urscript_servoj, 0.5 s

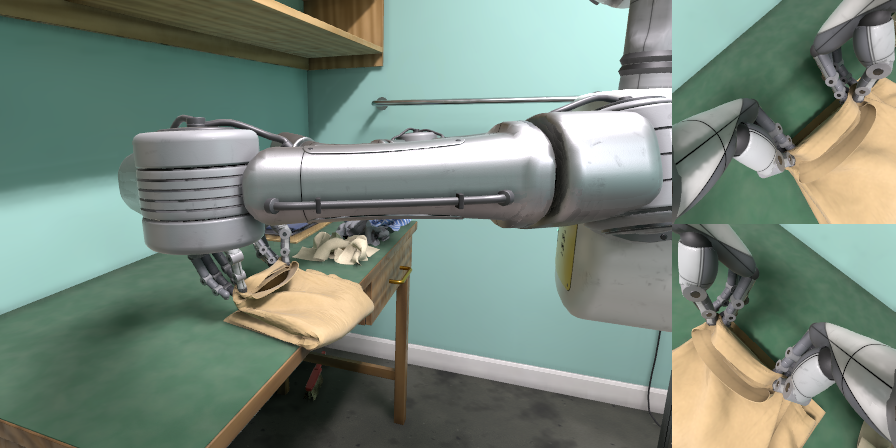R joints 74 42 -66 100 76 -77 63, 648 -50 866, -41 9 -91, 89 24 -38, 1, tips 16 36 133, 26 52 135, 7 53 136, -11 52 132. L joints 78 48 -72 77 -89 69 -147, 652 90 867, -42 -7 -91, -88 27 39, 1, tips 16 -38 134, 26 -55 136, 9 -56 137, -11 -51 131. Torso joints 610. Base. Camera 178 702 1171, 40 -88 -25, -91 -41 -1
servoj([1.2964, 0.7275, -1.1562, 1.7506, 1.3239, -1.3496, 1.0996]) # right
rq_move(254) # right
set_thumb([0.016, 0.036, 0.133]) # right
set_index([0.026, 0.052, 0.135]) # right
set_middle([0.007, 0.053, 0.136]) # right
set_ring([-0.011, 0.052, 0.132]) # right
servoj([1.3679, 0.8333, -1.2629, 1.3485, -1.5519, 1.2089, -2.5655]) # left
rq_move(251) # left
set_thumb([0.016, -0.038, 0.134]) # left
set_index([0.026, -0.055, 0.136]) # left
set_middle([0.009, -0.056, 0.137]) # left
set_ring([-0.011, -0.051, 0.131]) # left
set_torso([0.610])
set_base([0.000, 0.000, 0.0000])

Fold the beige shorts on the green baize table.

servoj([1.2957, 0.6809, -1.1902, 1.6535, 1.3254, -1.3188, 1.0421]) # right
rq_move(255) # right
set_thumb([0.021, 0.076, 0.113]) # right
set_index([0.017, 0.028, 0.122]) # right
set_middle([0.005, 0.038, 0.128]) # right
servoj([1.3424, 0.7943, -1.2702, 1.2569, -1.5481, 1.1956, -2.6414]) # left
rq_move(255) # left
set_thumb([0.022, -0.083, 0.110]) # left
set_index([0.018, -0.027, 0.122]) # left
set_middle([0.005, -0.040, 0.127]) # left
set_ring([-0.011, -0.052, 0.131]) # left
set_torso([0.609])
set_base([0.000, 0.000, -0.0001])
